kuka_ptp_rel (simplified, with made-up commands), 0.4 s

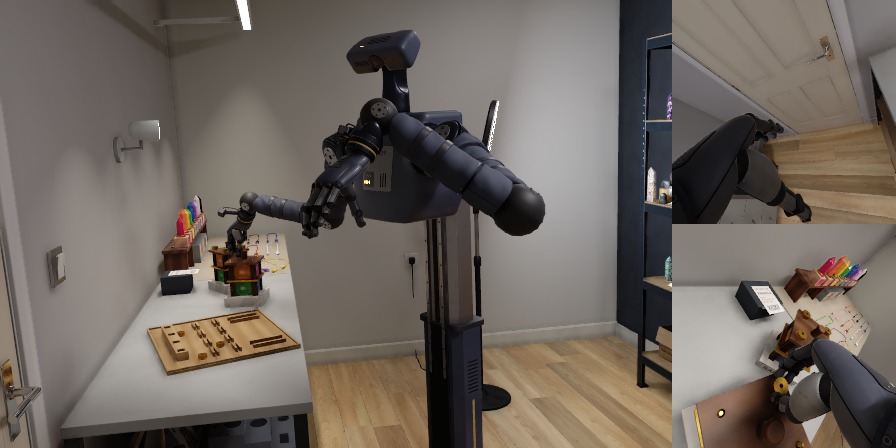R joints -22 41 62 77 18 -69 35, 182 -818 178, 1 -1 -100, 5 -100 2, 18, tips 15 31 123, 24 64 125, 6 64 125, -9 41 57, -21 41 51. L joints 40 63 -13 129 64 -100 40, 457 319 436, 0 0 -100, -100 0 0, 96, tips 15 12 123, 21 -106 124, 4 -106 125, -13 -107 122, -28 -104 102. Torso joints 910. Base. Camera 1071 1307 625, -52 -84 -16, -84 54 -6

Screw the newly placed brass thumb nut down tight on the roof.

R: PTP_REL {A1 -0.66, A2 0.14, A3 0.17, A4 -0.26, A5 1.52, A6 0.75, A7 -2.22}
R: GRIP(21.2)
R: SET_thumb({thumb_x -2.2, thumb_y -10.3, thumb_z 2.2})
R: SET_index({index_x 1.0, index_y 6.1, index_z 1.1})
R: SET_middle({middle_x -0.4, middle_y 8.2, middle_z 2.1})
R: SET_ring({ring_x 0.4, ring_y -0.3, ring_z 1.3})
L: PTP_REL {A1 0.08, A2 -0.02, A3 -0.03, A4 0.11, A5 0.01, A6 -0.10, A7 0.10}
